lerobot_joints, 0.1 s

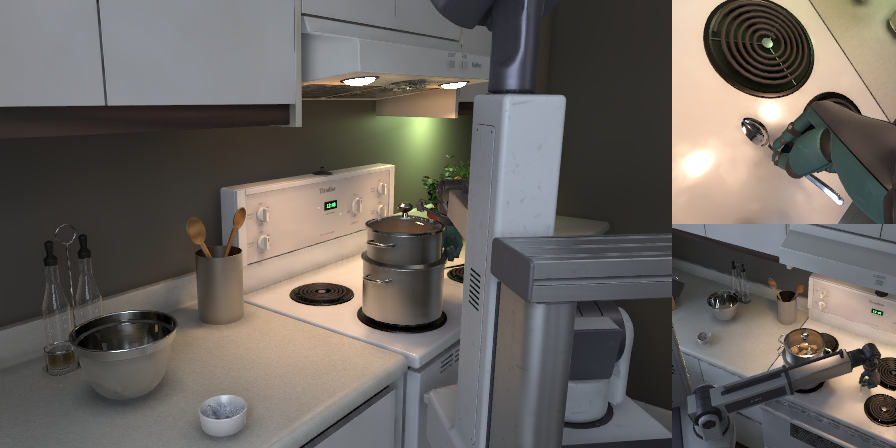R joints 2 100 243 0 -92 27, 771 6 50, -42 28 -86, 77 -39 -50, 0, tips 16 40 123, 24 54 121, 7 54 124, -8 29 65, -17 31 57. Torso joints 573. Camera -775 485 538, 97 -11 -22, -11 -99 0
{"j1.pos": 1.7, "j2.pos": 99.5, "j3.pos": 242.6, "j4.pos": -0.3, "j5.pos": -92.1, "j6.pos": 27.0, "grip.pos": 0, "thumb_x.pos": 15.7, "thumb_y.pos": 39.6, "thumb_z.pos": 122.7, "index_x.pos": 23.8, "index_y.pos": 54.1, "index_z.pos": 121.0, "middle_x.pos": 6.6, "middle_y.pos": 53.8, "middle_z.pos": 123.5, "ring_x.pos": -7.5, "ring_y.pos": 28.8, "ring_z.pos": 65.1, "little_x.pos": -16.6, "little_y.pos": 30.7, "little_z.pos": 56.8, "t1.pos": 573.4}

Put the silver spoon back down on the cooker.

{"j1.pos": 2.0, "j2.pos": 102.3, "j3.pos": 245.5, "j4.pos": -0.2, "j5.pos": -94.9, "j6.pos": 26.7, "grip.pos": 0, "thumb_x.pos": 15.7, "thumb_y.pos": 40.5, "thumb_z.pos": 121.7, "index_x.pos": 23.9, "index_y.pos": 55.2, "index_z.pos": 121.0, "middle_x.pos": 6.4, "middle_y.pos": 52.9, "middle_z.pos": 122.6, "ring_x.pos": -7.7, "ring_y.pos": 29.2, "ring_z.pos": 64.2, "little_x.pos": -16.2, "little_y.pos": 30.2, "little_z.pos": 58.3, "t1.pos": 573.5}
